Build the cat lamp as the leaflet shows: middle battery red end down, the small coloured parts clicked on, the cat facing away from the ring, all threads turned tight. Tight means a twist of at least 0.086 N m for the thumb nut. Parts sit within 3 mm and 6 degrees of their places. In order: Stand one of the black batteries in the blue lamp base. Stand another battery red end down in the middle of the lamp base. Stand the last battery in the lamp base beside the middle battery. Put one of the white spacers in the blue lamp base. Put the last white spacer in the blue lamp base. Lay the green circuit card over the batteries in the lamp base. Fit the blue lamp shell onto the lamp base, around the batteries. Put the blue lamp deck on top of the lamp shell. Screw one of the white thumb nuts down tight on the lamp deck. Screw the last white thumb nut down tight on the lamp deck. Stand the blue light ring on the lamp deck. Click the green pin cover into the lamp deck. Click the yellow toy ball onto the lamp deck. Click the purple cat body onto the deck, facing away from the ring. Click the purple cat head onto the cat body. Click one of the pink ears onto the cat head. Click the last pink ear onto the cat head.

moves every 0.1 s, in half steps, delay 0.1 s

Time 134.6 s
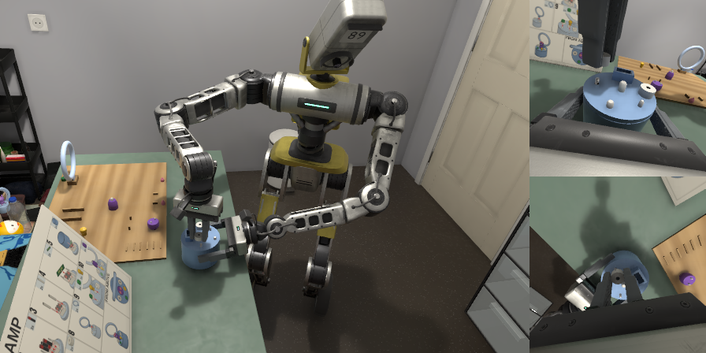C534 R471674433500600500401500513022e442623499 L468688442404521480480500598103e588660469

R501510502
hold
hold
hold
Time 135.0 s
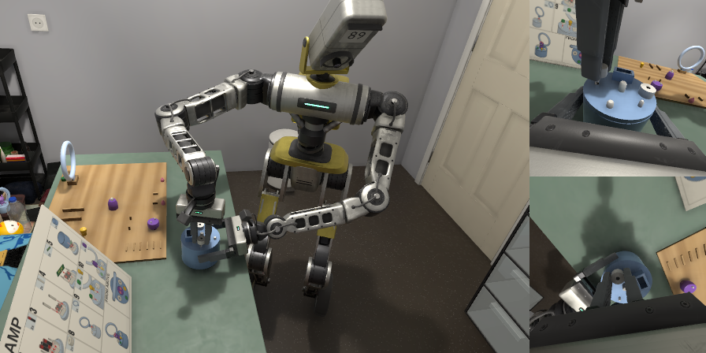C534 R472676433500600500400500508022e442624499 L468688442404521480480500598103e588660469

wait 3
R499504498498500501500
R499510498
R499514498
R499516498
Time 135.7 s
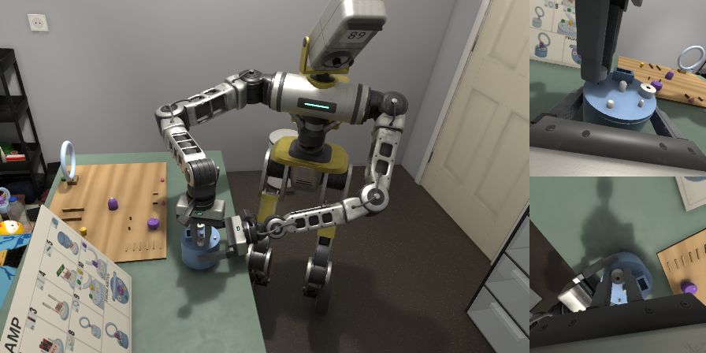C534 R471678433500600500400500508022e442624499 L468688442404521480480500598103e588660469

R500512500
hold
hold
hold
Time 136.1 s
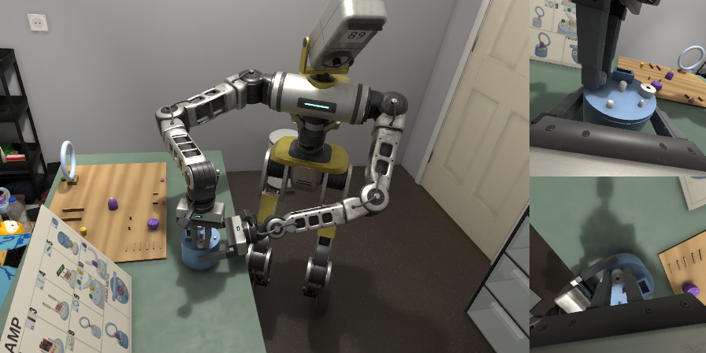C534 R471679433500600500400500508022e442625499 L468688442404521480480500598103e588660469

R499502498500548500505
R499502498500598500500
R500502500497614499500
R500502500497616499500
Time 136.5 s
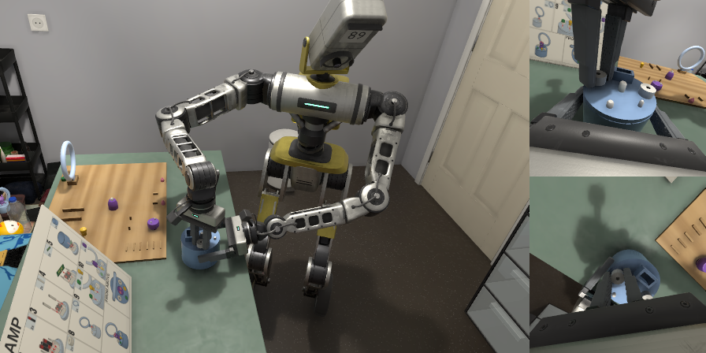C534 R471679433499600500414500552022e443626499 L468688442404521480480500598103e588660469

R499502498499616498500
R501502497499616498500
R501502497499618498500
R501502497499618498500
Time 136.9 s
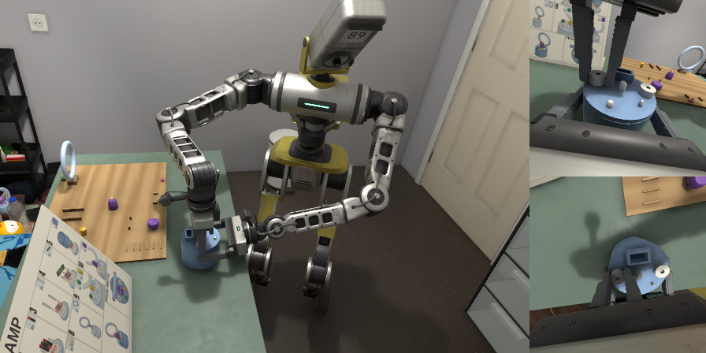C534 R471679433499600500485500599022e443627499 L468688442404521480480500598103e588660469

R501500497497616499500
R501500497497616499500
R501500497497616499500
R501500497497616499500e500502500
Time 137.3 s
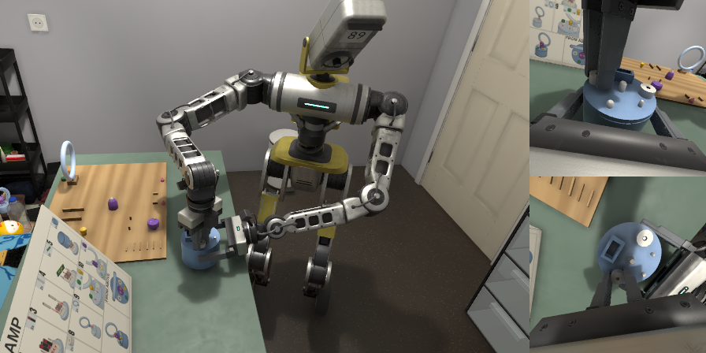C534 R471679433500600500566500575022e443629500 L468688442404521480480500598103e588660469

R501500497497616499500
R501500497499618498500
R501500497499618498500
R500500496498616501500
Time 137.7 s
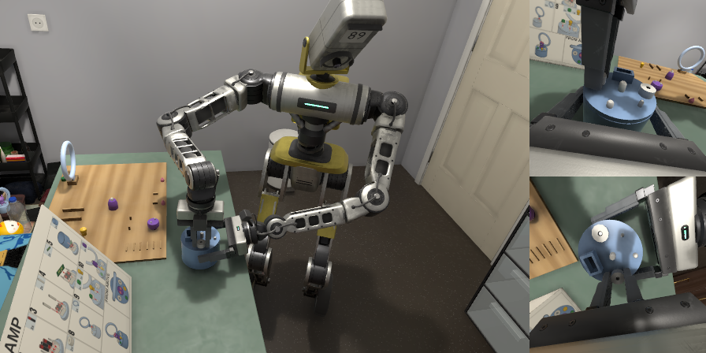C534 R471679433500600500600500496022e443630500 L468688442404521480480500598103e588660469

R500500496498616501500
R498500497497616499500
R499500498497616499500
R498500497497618499500
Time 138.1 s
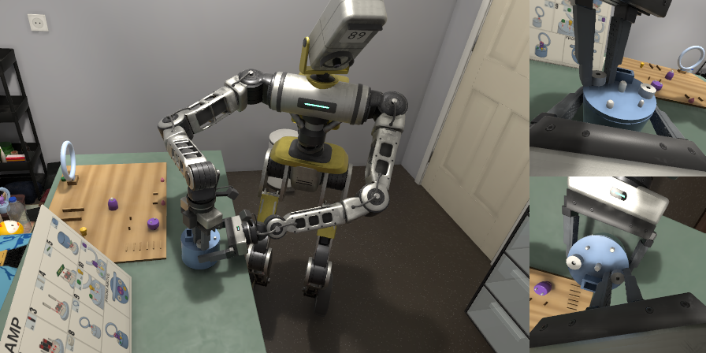C534 R472679433500600500562500421022e444632500 L468688442404521480480500598103e588659469

R499500498499618498500
R499500498499616498500
R499500498500616500500
R499500498500612500500
